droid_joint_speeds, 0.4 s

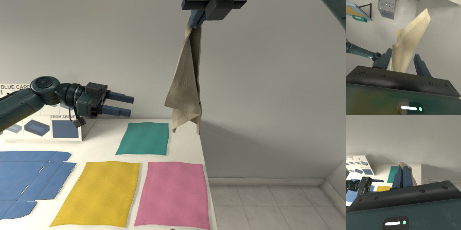R joints 109 26 -62 102 63 -95 -123, 512 -52 1342, 82 19 -54, 23 -97 1, 4. L joints 67 56 -61 94 141 -58 -68, 501 134 1125, 8 -96 -28, 100 8 4, 59. Torso joints 420. Base. Head 0 35. Camera 117 0 1364, 81 0 -58, 0 -100 0

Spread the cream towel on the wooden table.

[0.00, 0.00, 0.00, 0.00, 0.00, 0.00, 0.00, 1.00, 0.00, -0.15, 0.09, -0.08, 0.12, 0.01, 0.04, 0.46, 0.000, 0.000, 0.000, 0.000, 0.00, 0.00]
